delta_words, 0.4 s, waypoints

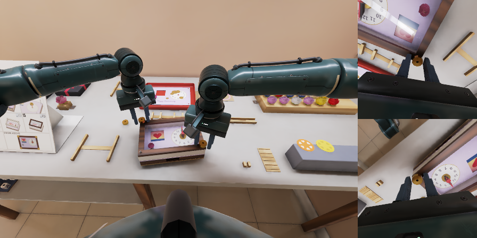R 75 379 289, 1 100 1, -93 0 37, 30. L -133 381 394, 0 100 0, -94 0 -33, 30. Base. Head 0 44. Camera 458, 0 69 72, 100 0 0

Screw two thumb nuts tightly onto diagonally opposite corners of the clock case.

R down 1 ccw 52 L right 0 ccw 52 B500500500
